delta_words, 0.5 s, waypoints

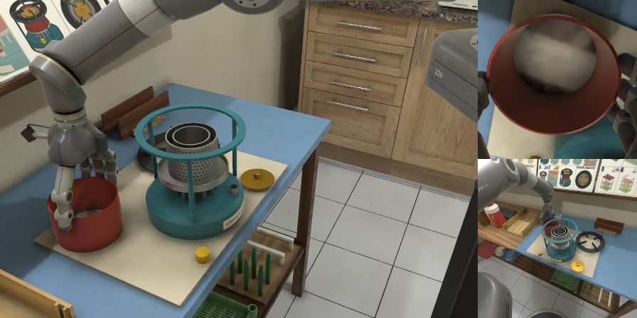R -320 615 786, -3 100 0, 19 1 98, 136, tips 0 -84 176, 30 69 178, 0 75 178, -30 68 178. Base. Camera 716, 0 56 83, 100 0 0

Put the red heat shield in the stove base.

R right 22 up 81 near 10 tipaway 0 close 15t500513503i500490501m500494501r500491501 B500500500
